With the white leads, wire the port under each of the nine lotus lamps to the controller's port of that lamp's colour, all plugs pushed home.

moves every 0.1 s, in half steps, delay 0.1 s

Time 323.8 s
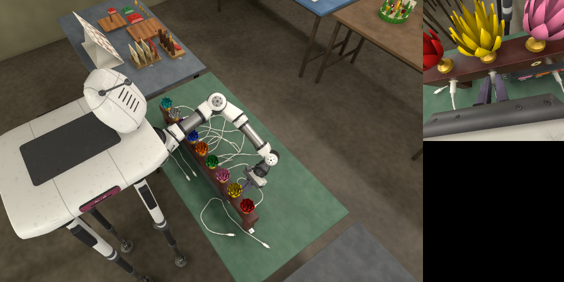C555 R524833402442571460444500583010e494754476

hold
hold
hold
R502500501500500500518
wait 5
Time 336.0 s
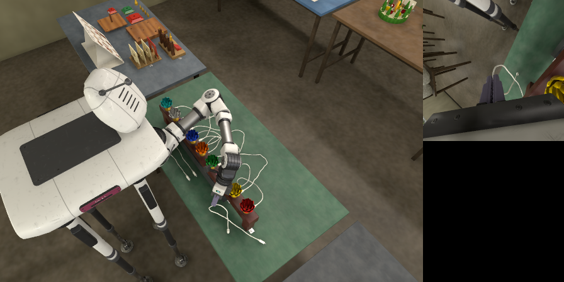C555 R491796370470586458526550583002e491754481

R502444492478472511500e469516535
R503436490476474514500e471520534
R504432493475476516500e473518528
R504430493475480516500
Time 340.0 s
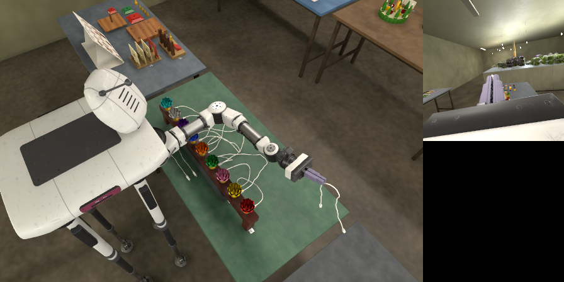C555 R592741367569476432429490431002e497772477

R505530498499494506500e500508500
R503516499e500502500
Re500498500
hold
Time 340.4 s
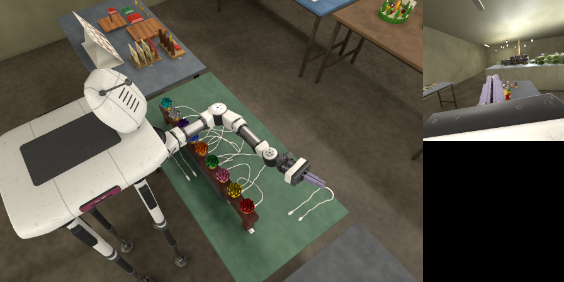C555 R592745367572478434431488429002e497773476

hold
hold
hold
hold
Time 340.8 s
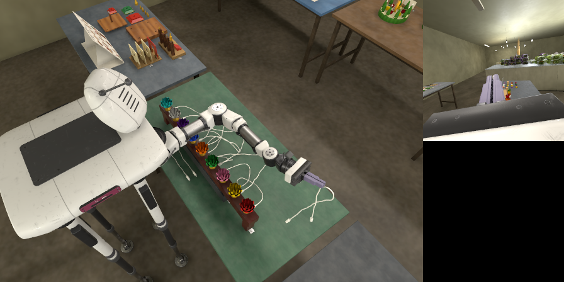C555 R592745367572478434431488429002e497773477

hold
hold
hold
hold
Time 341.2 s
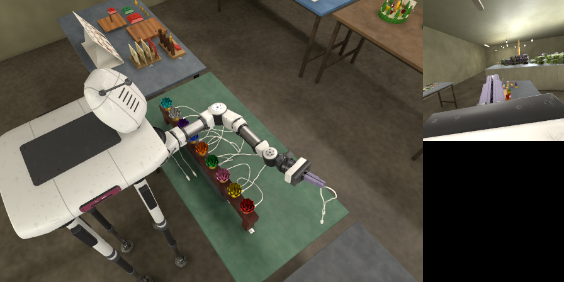C555 R592745367572478434431488429002e497773476

hold
hold
hold
hold
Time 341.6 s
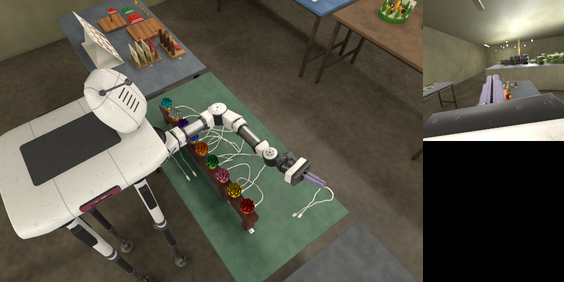C555 R592745367572478434431488429002e497773476

hold
hold
hold
hold
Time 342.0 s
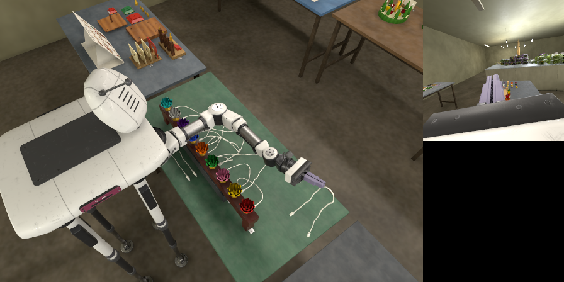C555 R592745367572478434431488429002e497773477

hold
hold
hold
hold
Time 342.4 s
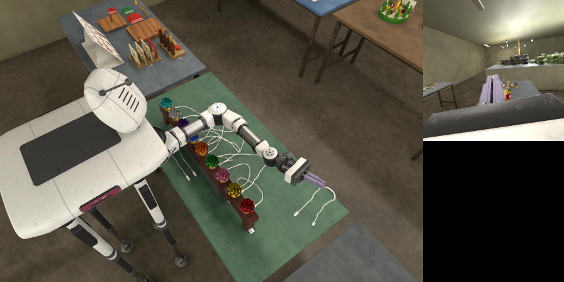C555 R592745367572478434431488429002e497773476

hold
hold
hold
hold
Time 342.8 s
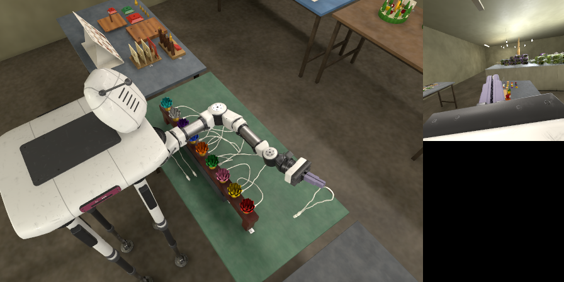C555 R592745367572478434431488429002e497773477

hold
hold
hold
hold
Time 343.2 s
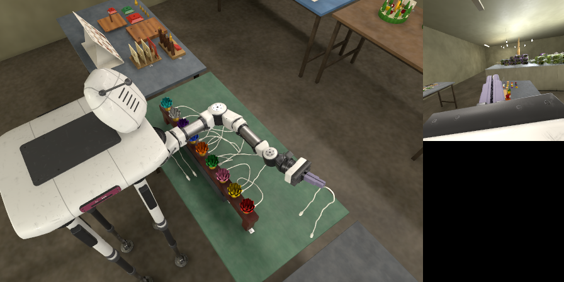C555 R592745367572478434431488429002e497773476

hold
hold
hold
hold
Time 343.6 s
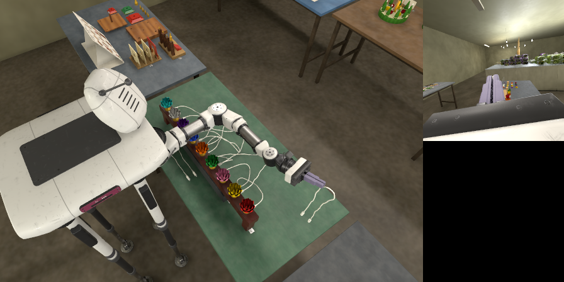C555 R592745367572478434431488429002e497773476

hold
hold
hold
hold
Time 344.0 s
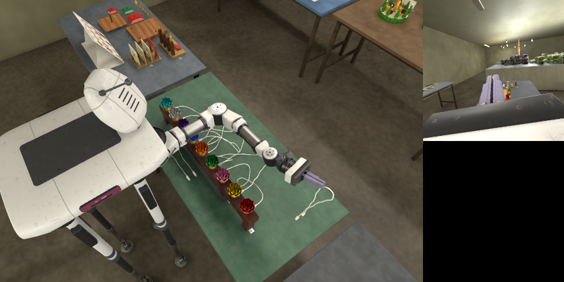C555 R592745367572478434431488429002e497773477

hold
hold
hold
hold
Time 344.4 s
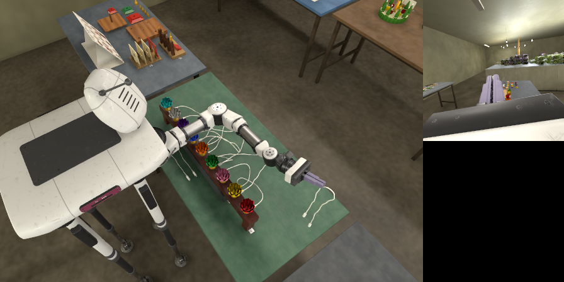C555 R592745367572478434431488429002e497773476

hold
hold
hold
hold
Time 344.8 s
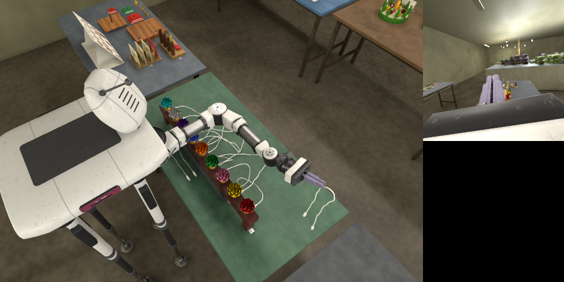C555 R592745367572478434431488429002e497773476

hold
hold
hold
hold
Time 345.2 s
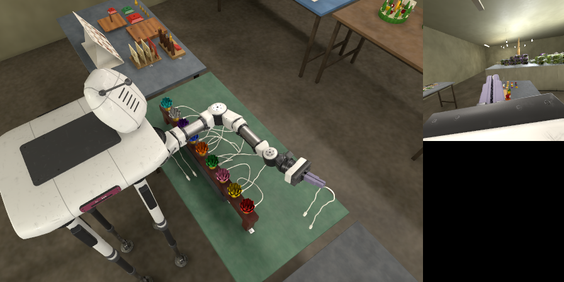C555 R592745367572478434431488429002e497773476

hold
hold
hold
hold
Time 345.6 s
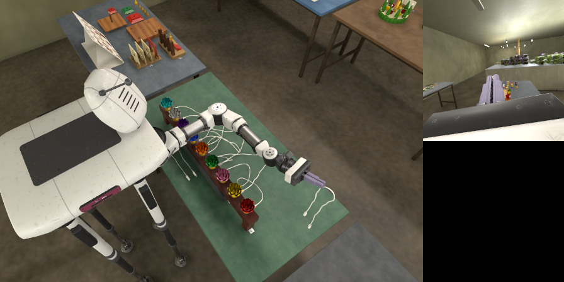C555 R592745367572478434431488429002e497773476

hold
hold
hold
hold
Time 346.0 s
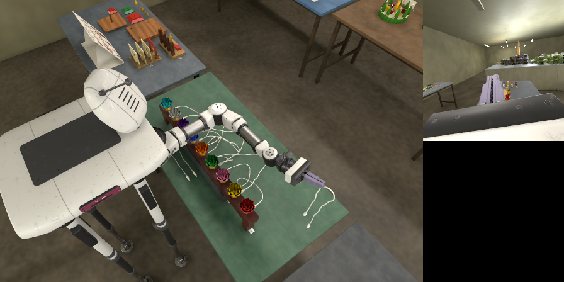C555 R592745367572478434431488429002e497773476

hold
hold
hold
hold
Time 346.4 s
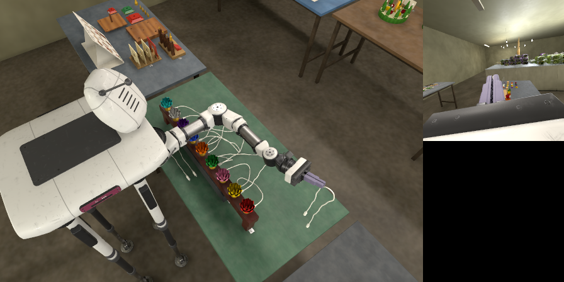C555 R592745367572478434431488429002e497773476

hold
hold
hold
hold
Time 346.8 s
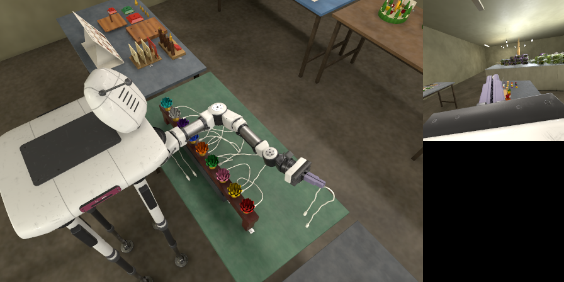C555 R592745367572478434431488429002e497773476

hold
hold
hold
hold
R499514511503498504500
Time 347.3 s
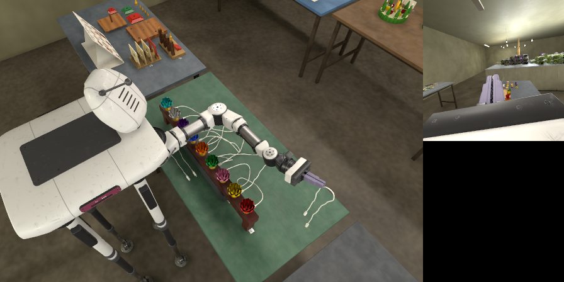C555 R592745367572478434431488429002e497773476

R497530521506494506500
R495544534510492510500
R493556542513492514500
R490566554514488517500
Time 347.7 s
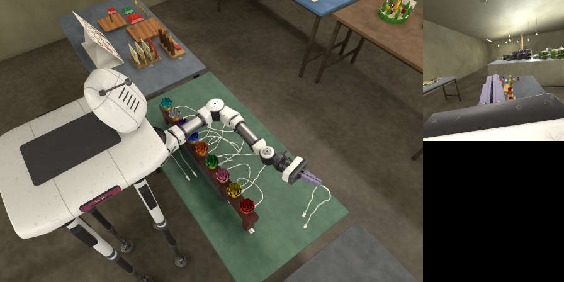C555 R591754374576487437435488425002e492767482

R490576563514484519500
R489580572512480523500e458456534
R487582576512478523500
R485580579509478521500
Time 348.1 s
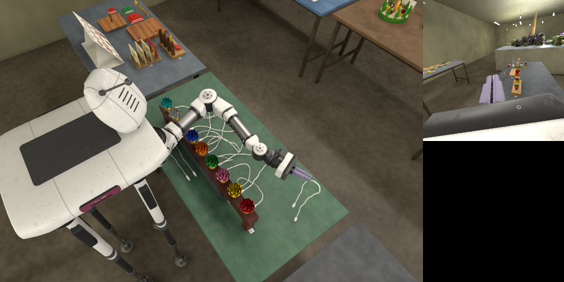C555 R588771389585505448449486415002e483759490

R486578582504476521500
R486570586503474520500
R485562592501474519500
R483554596499474518500
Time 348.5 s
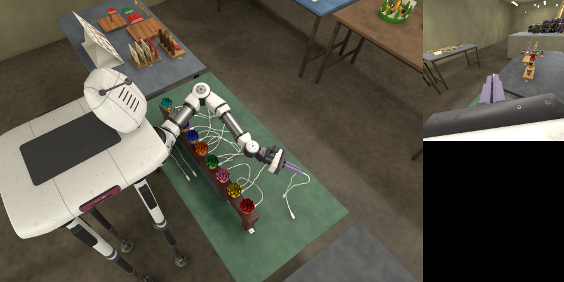C555 R585784405591518462465482408002e477756494

R481546599500474516500
R481538604500476516500
R480532606501476514500
R480526606502476513500
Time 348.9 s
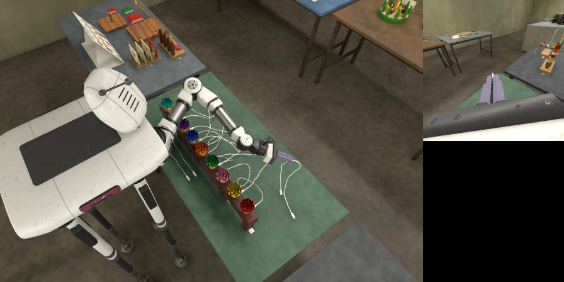C555 R581794427594529479485479403002e466753500

R479522607504478514500
R480522608506478515500
R480524608507478513500e454474509
R480528606507480513500e456494512
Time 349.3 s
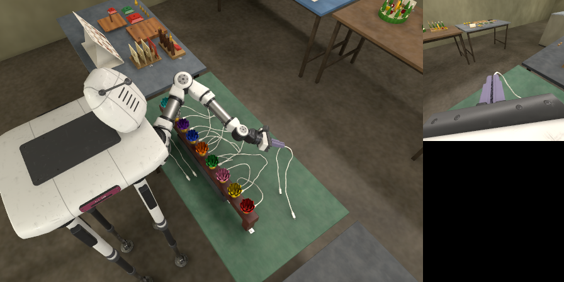C555 R575799450592538496504481402002e455746503

R480536606508480514500e463494509
R481548599507480516500e474508510
R482558593506478515500e484524512
R484572585504476518500e498520508
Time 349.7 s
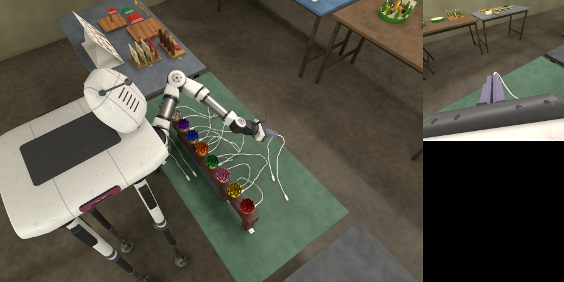C555 R570810475586549514522488403002e446747506

R485580576503476523500
R487584568502476524500
R486586566501474523500
R487590564499476522500
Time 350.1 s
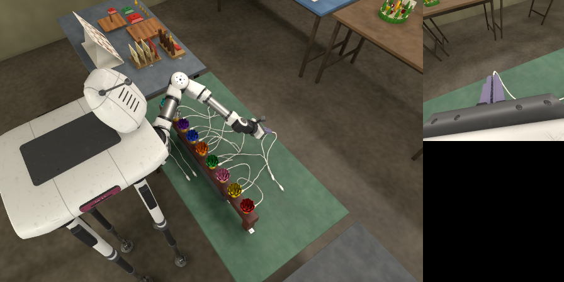C555 R567825489575560527538494408002e449748505

R487592559498480520500
R488588553499484513500
R490584547501490510500
R493574537501494507500
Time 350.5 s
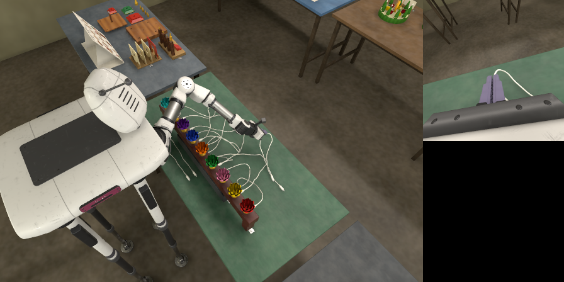C555 R564845501562569536552498414002e455756505

R495562529
R494550522502498501500
R495540518
R498528512
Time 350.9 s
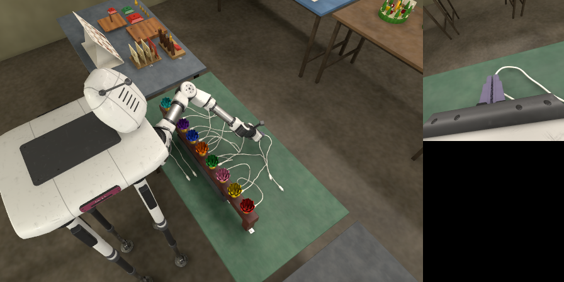C555 R563857507560571538553500415002e456765506

R500518509
R500510504
R499504502
R499502502
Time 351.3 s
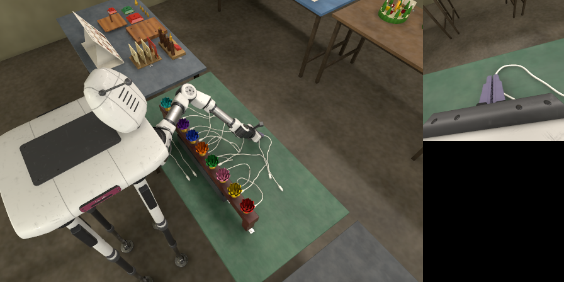C555 R563861509560570538553500415002e456769507

hold
R500500500
hold
R500500500499500502527
hold
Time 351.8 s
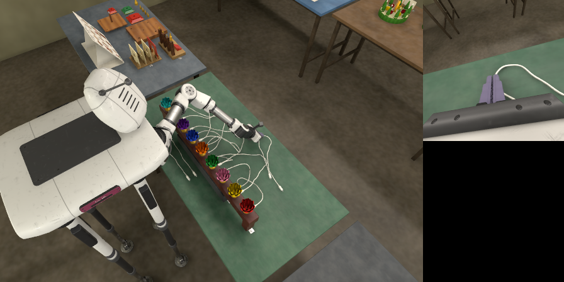C555 R562861509560570538553500415002e456769507

hold
hold
hold
hold
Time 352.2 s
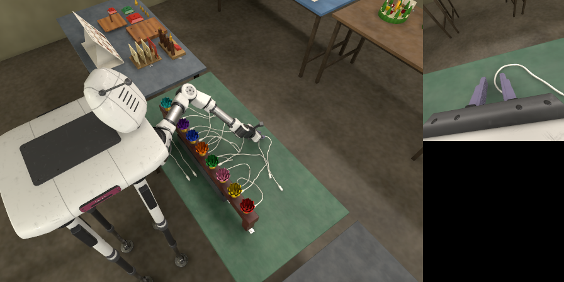C555 R562861509559571538553501415029e457768507

R500498500
R501488498
R501478498
R503464499
R505452498501500498500
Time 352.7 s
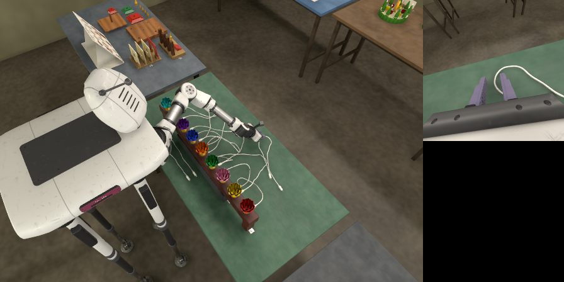C555 R563858509559571538553500415029e456765506

R511434497504506493500
R517424494507514488500
R519428490510522483500
R519438486510528478500
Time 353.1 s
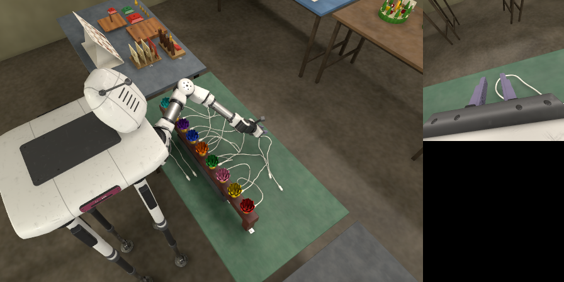C555 R565846508564567537549501413029e454759507

R516450484508530477500
R516456484507530476500
R514462483506530478500
R513468482505532480500
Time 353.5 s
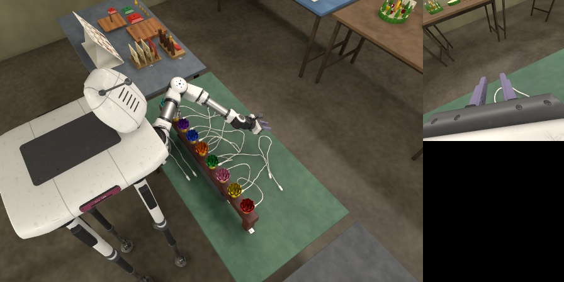C555 R569834505581553525530500405029e444761509

R512472479503534483500
R510476478502534485500
R510478474501536487500
R509480475499536490500
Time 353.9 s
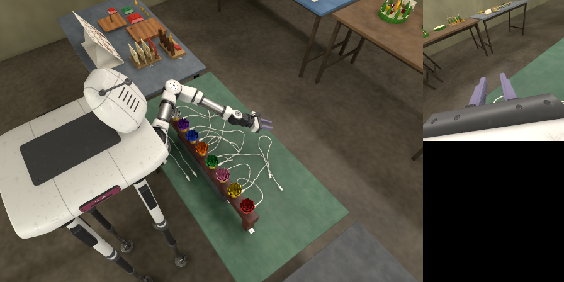C555 R572827499591540502502500400029e436769512

R508484473499538493500
R508486470500538496500
R506490469498538499500
R504492468500538500500
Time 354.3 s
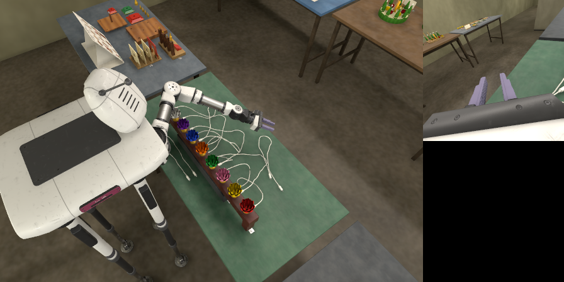C555 R574824493590536476474500403029e438769511

R502496469500538500500
R502498467500538500500
R501502466500538500500
R500504463500538500500
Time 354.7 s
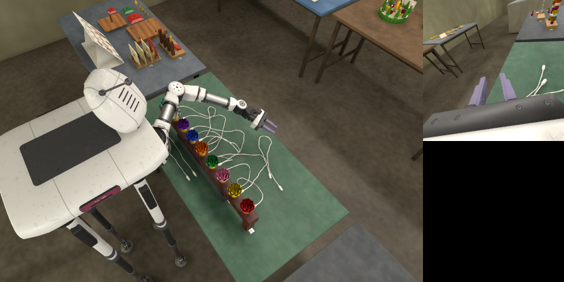C555 R574823487581536455452500413029e443769511

R499506465499538502500
R497510464503538504500
R496514463504536505500
R494514462508536507500e557492479
